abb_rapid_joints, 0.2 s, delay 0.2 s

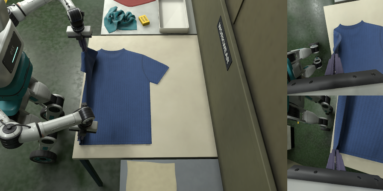R joints 99 46 -113 78 -72 91 -63, 462 -329 73, -31 -1 -95, 95 1 -31, 4. L joints 98 42 -86 104 98 -98 -27, 444 180 185, 0 0 -100, 100 1 0, 3. Torso joints 340. Base. Camera 794 -829 1310, 0 52 -85, 100 0 0
T_ROB_R: MoveAbsJ [98.7,46.1,-112.6,77.5,-72.1,91.4,-62.5], vmax, fine, tool0;
T_ROB_R: g_MoveTo 4.1;
T_ROB_L: MoveAbsJ [98.3,42.1,-86.0,104.0,98.3,-98.0,-26.8], vmax, fine, tool0;
T_ROB_L: g_MoveTo 2.9;
Set_torso [339.6];
Set_base [0.0,0.0,0.0];

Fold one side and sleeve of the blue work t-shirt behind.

T_ROB_R: MoveAbsJ [98.2,45.4,-112.5,76.1,-71.7,91.8,-63.2], vmax, fine, tool0;
T_ROB_R: g_MoveTo 0.0;
T_ROB_L: MoveAbsJ [97.8,41.7,-86.3,103.0,97.7,-97.6,-27.5], vmax, fine, tool0;
T_ROB_L: g_MoveTo 0.0;
